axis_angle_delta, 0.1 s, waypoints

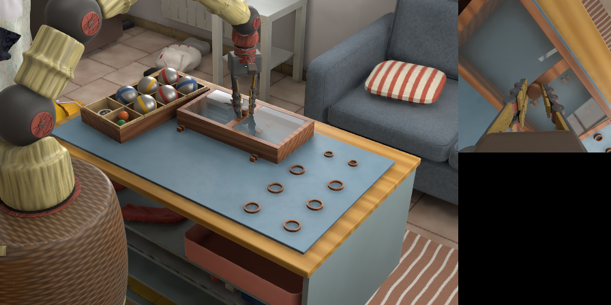R 762 -46 84, 0 0 -100, 77 -64 0, 27. Base. Camera -671 -1022 1045, 68 49 -54, 58 -81 0

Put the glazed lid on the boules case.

position: 0.1 0.0 2.0; rotation: -0.05 -0.01 1.00 0.6; gripper: 1.7
base: 0.0 0.0 0.0
